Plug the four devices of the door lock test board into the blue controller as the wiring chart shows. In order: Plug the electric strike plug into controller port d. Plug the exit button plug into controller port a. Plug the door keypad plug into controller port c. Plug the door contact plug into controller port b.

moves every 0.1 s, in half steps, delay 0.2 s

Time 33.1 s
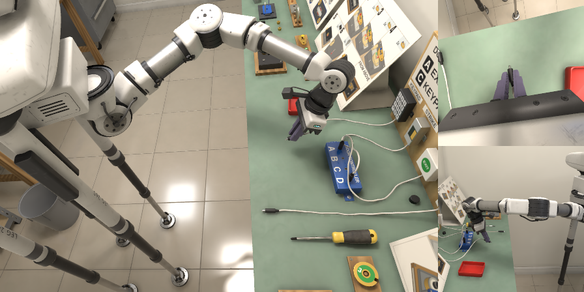C552 R533666376466594500499499600011e478599426

R546486446499502460500e500494496
R544490448499502460500e502506500
R542494453499502460500e498498500
R540496457499502460500e496488498
R537496463499502460500e498504506
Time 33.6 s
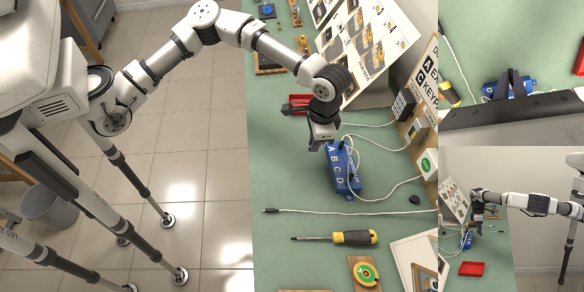C552 R545662362502600500500500600011e478595424

R533500469497502460500e498514514
R529504475497502460500e494506514
R527504479499502460500e492494510
R523504485499500460500e492492508
R518506493499500460500e490496514
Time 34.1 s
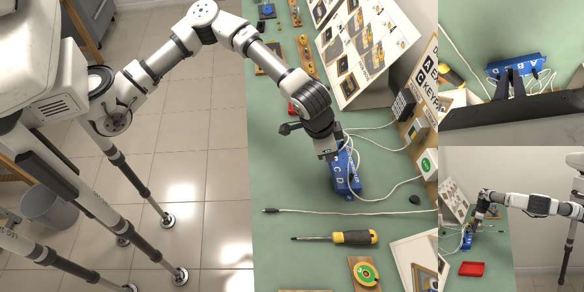C552 R554662354537593499502500600011e477595425

R514508496499502462500
R510508496499502464500
R508504496499502472500
R504502498499502482500
hold
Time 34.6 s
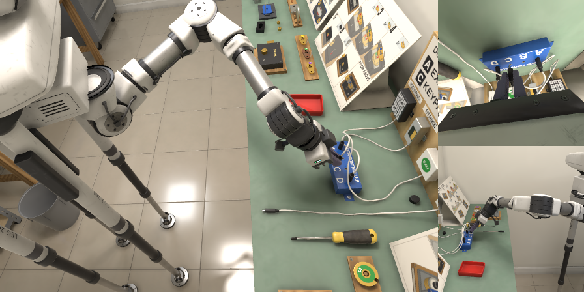C552 R558664352566575499502500600011e475595428

hold
hold
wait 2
R504510500500498498500
R508520500
R514520500
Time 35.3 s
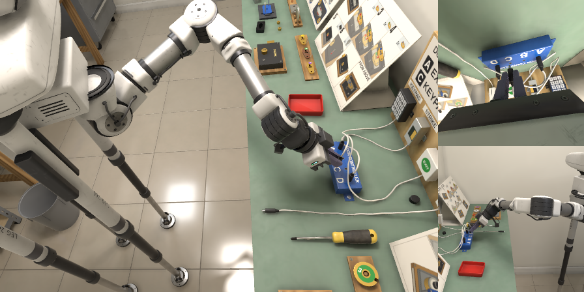C552 R559664352570571498503500600011e475596429

R520514501
R522506499
R522502499
R516500499
R510502500
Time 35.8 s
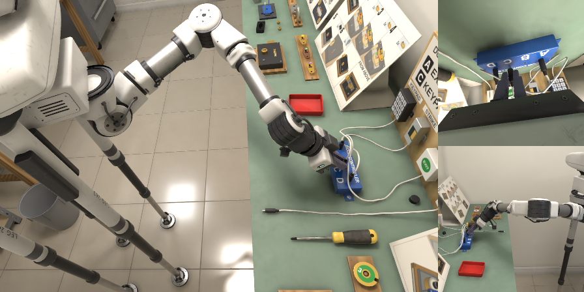C552 R563668352571571498502500600011e477599427

R504506500
R502510500
R500516500
R500522500
R500526500
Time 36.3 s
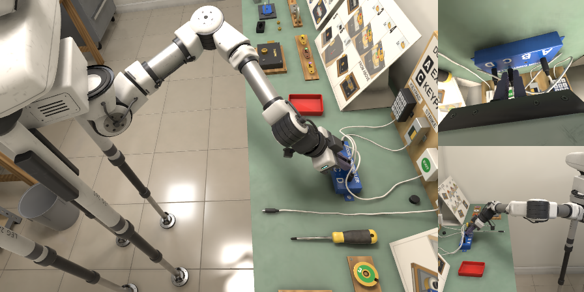C552 R565669351571570498502500600011e478601426

R500526500
R500526500
hold
hold
R500510500
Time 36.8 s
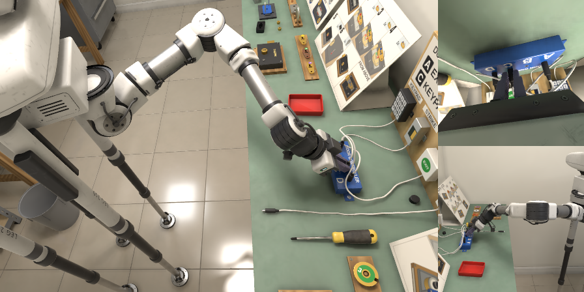C552 R565671351572569498502500600011e478602426

R500502500
R500500500
hold
hold
R500500500500500500513
R500502500
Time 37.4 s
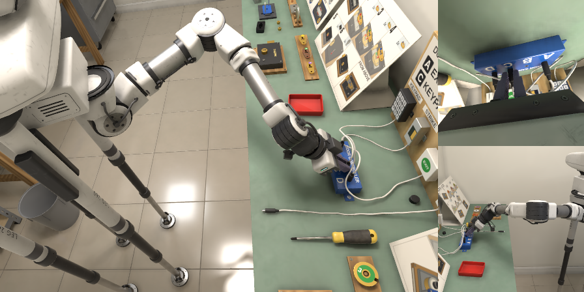C552 R565671351571570498502500600011e478602426

hold
hold
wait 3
R500500500
R498500500500500502500
R492498500502500508500
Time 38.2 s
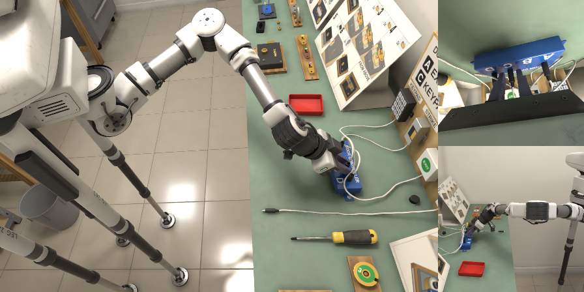C552 R565671352571570498502500600024e478602426

R482494499501500518500
R472490499501500528500
R462488501501500536500
R456486496501502538500
R452486494501502540504
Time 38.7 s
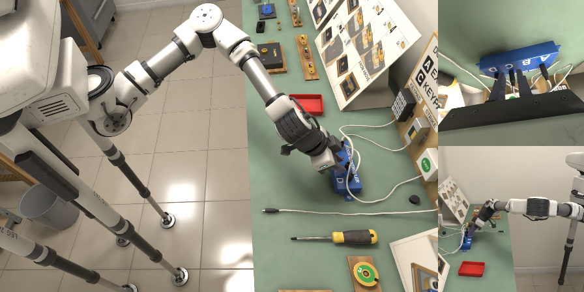C552 R561669352560580499502500600024e478598425

R450486490503502540500
R448488486503502542507
R447490480501502542500
R445492478501500540506
R443494474503500540500
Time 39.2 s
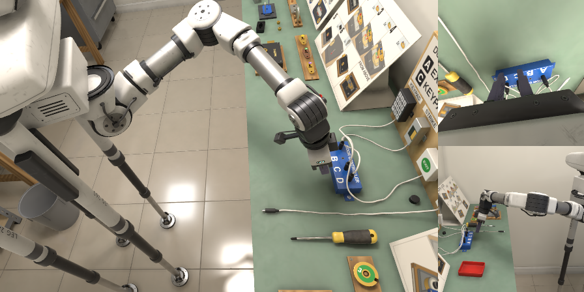C552 R547666349527596499504500600031e478595422

R439496472503502540500
R439498468503502540500
R439500466503502540500
R439502462503500540500
R439504462503500540500
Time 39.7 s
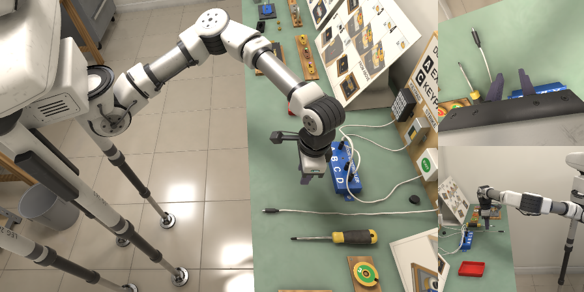C552 R532665341491600500505500600033e483597415

R441508462503502540500
R445512462503502540500
R453516464503502540500
R459518469503500540500
R469520477503500538500
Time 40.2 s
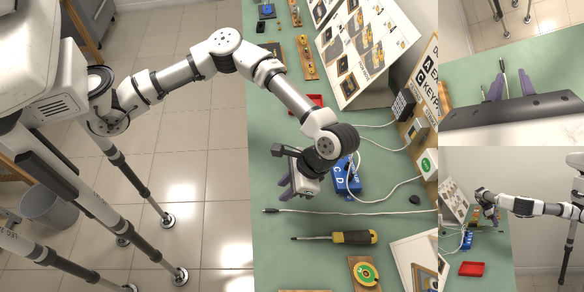C552 R516666331456590503506500600033e489605405

R479522483503502536500
R488520490503502528500e509528462
R494514496501500518500e505510476
hold
R500502500
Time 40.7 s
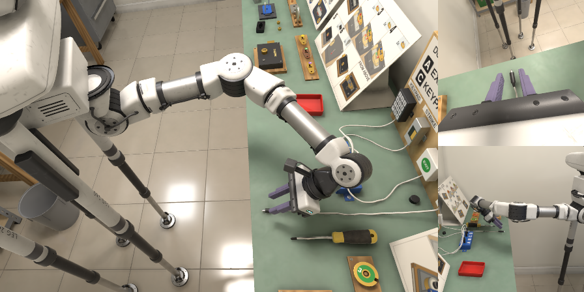C552 R510672326431572505507500600033e494616393

hold
hold
hold
R500514500500502500492
R498528498
R498536498
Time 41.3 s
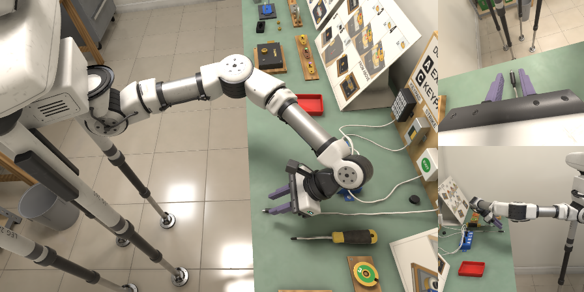C552 R510672326430571505507500600033e494617392

R498532498
R500526500
R500516500
R500508500
hold
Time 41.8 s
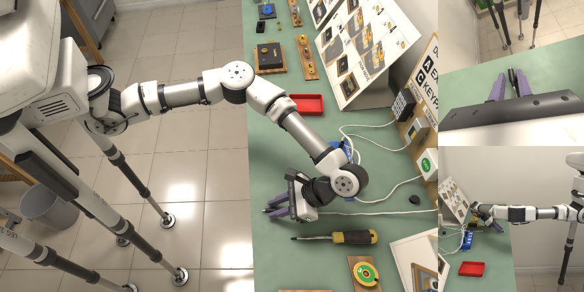C552 R510680326429571505508500600025e494621391

R500500500
R500500500500500500475
hold
hold
hold
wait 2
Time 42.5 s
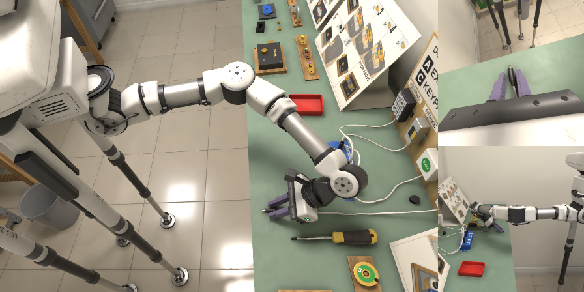C552 R510681326429571505508500600015e494621391

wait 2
R500498500
R502488502500500492500
R506474504499500482500
R517460515497500472500
R529454525497498466500e484434543
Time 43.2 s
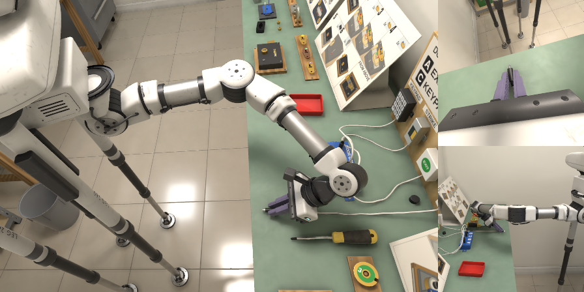C552 R510679326432573505508500600011e494620392

R543454534497498462500
R551460542497498460500
R558466548497498460500
R564472552497498460500
R568476552497498460500
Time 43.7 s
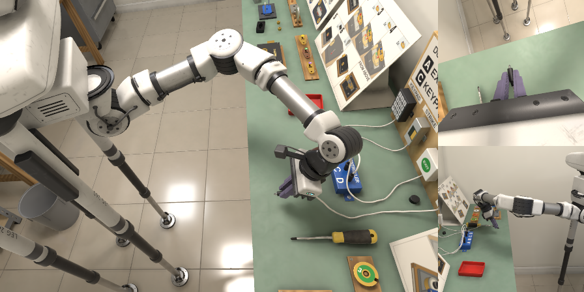C552 R520668334460591503506500600011e490605403

R568480552497500460500
R566484550497500460500e471466541
R564488548497498460500
R560494544499498460500
R557496540497498462500e476502543
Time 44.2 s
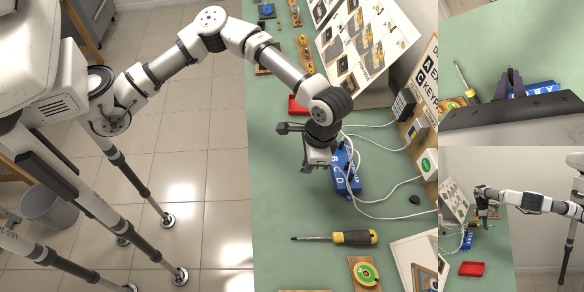C552 R538662348495600500505500600011e483596415

R551498536497498460500e478518547
R545500532497498460500
R539502523499498460500
R533504519499498460500
R528506513499498460500
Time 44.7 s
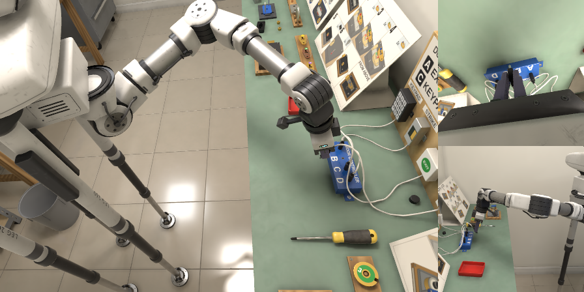C552 R551662358531595499504500600011e476596427

R522506511497498460500
R518506507497500462500
R512506502499500464500
R508506500499500474500
R504502498499500482500
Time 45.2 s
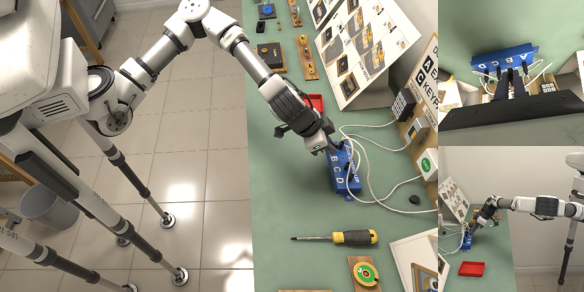C552 R558663361562578499502500600011e471595433

hold
R500500500
hold
hold
hold
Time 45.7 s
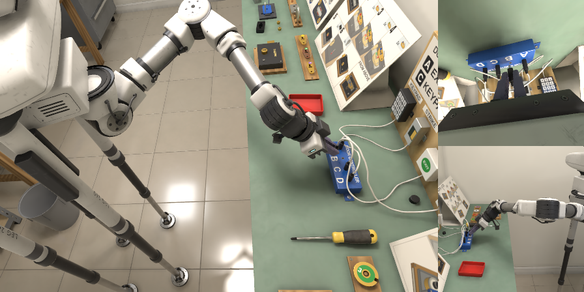C552 R559664361570571498502500600011e470597435

R504510500
R508520500
R516520501500500498500
R520514501
R524506499
R524502499
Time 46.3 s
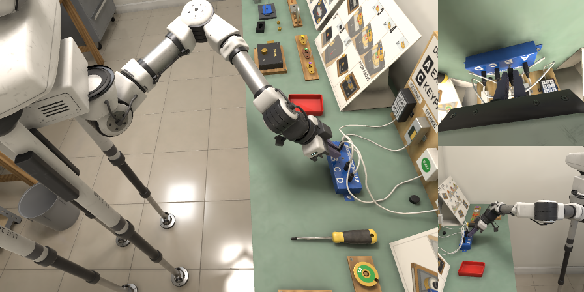C552 R561667361571571499502500600011e471599434

R518502499
R510502500
R504504500
R502510500
R500518500
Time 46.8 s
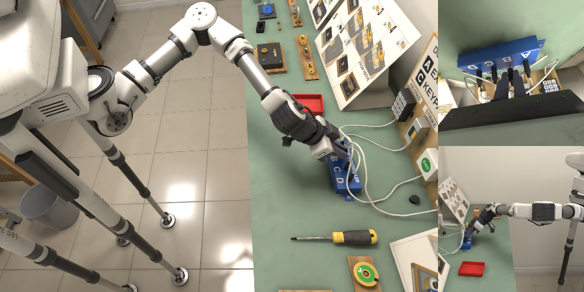C552 R566668361571570499502500600011e473601432

R500522500
R500526500
R500526500
R500526500
hold
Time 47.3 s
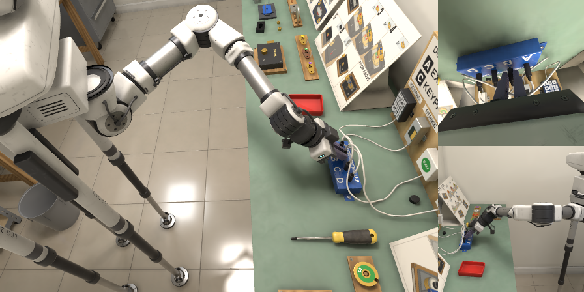C552 R566670360572569498502500600011e474602433

hold
R500510500
R500500500
hold
R500498500
hold
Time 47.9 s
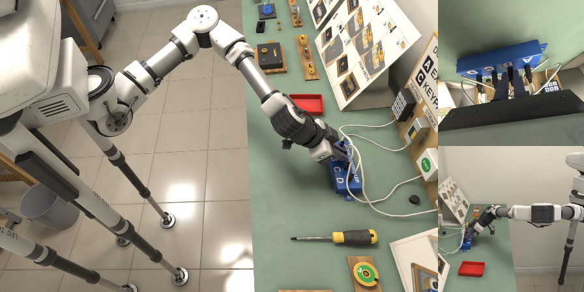C552 R566671360571570498502500600011e474603432

hold
hold
R500500500500500500513
hold
R500502500
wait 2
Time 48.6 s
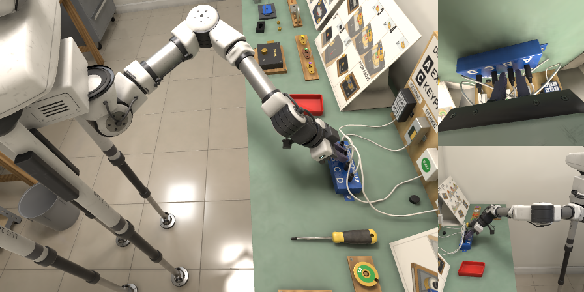C552 R566671360571570498502500600024e474602432

hold
R480492501500500502500
R456484502500500506500
R432472508500500508500
R419464513500500510523e457466535
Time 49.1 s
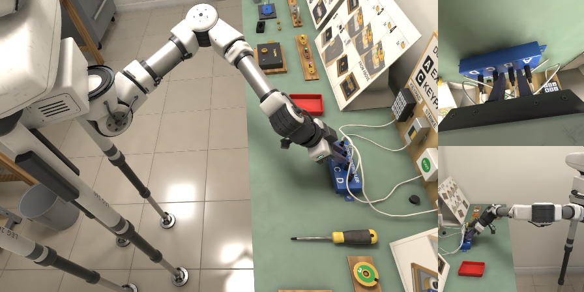C552 R563670360570571498502500600024e473602433

R415460525502500510500e448488550
R421458539502500510540e440492554
R432458556500500510540e430500560
R444458570500500510540e422508563
R455462582500500510540e416504557
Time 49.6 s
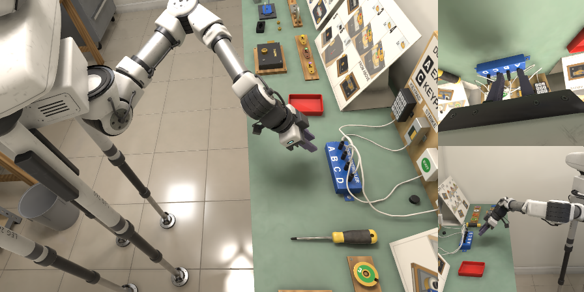C552 R542660367564577499502500600037e461596443

R465466587500500508540e414494547
R477472583500500506534
R485476572500500504523
R492484552
R495492534502500502500
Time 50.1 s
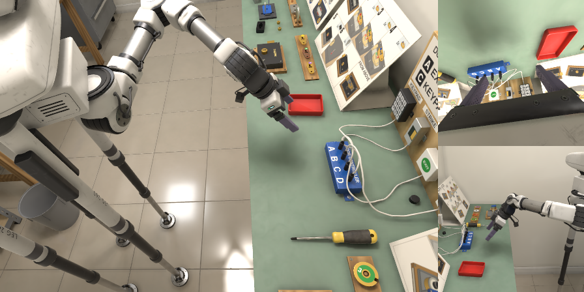C552 R532651388559581498503500600108e440595456

R497496516
hold
hold
hold
hold
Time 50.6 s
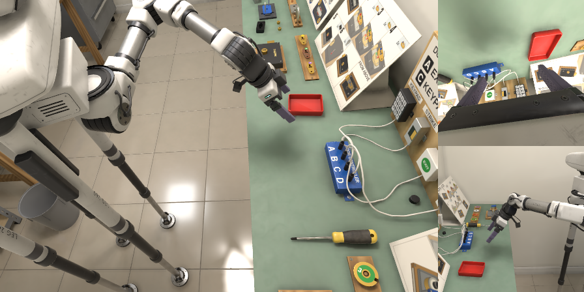C552 R531649394558582499503500600110e433595459

hold
hold
hold
hold
hold
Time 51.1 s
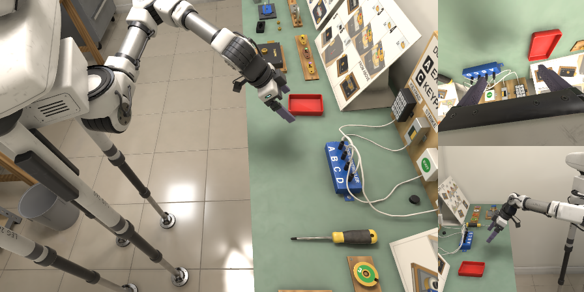C552 R531649394558582499503500600110e433595459

done
